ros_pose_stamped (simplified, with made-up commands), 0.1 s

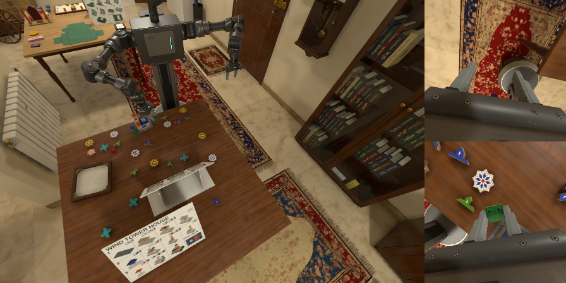R 549 -201 104, 17 30 -94, 87 -49 0, 30. L 407 500 212, 0 0 -100, 14 -99 0, 70. Base. Camera 1540 -150 1156, -50 23 -83, 36 93 5
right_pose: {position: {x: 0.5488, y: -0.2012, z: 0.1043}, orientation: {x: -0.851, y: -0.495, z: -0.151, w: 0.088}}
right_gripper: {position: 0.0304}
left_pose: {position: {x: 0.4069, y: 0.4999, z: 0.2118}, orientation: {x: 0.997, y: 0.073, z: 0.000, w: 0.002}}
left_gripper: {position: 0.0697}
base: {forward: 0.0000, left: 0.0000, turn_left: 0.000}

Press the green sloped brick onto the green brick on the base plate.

right_pose: {position: {x: 0.5795, y: -0.2217, z: 0.1193}, orientation: {x: -0.805, y: -0.567, z: -0.143, w: 0.101}}
right_gripper: {position: 0.0005}
left_pose: {position: {x: 0.4070, y: 0.5002, z: 0.2116}, orientation: {x: 0.997, y: 0.073, z: 0.000, w: 0.002}}
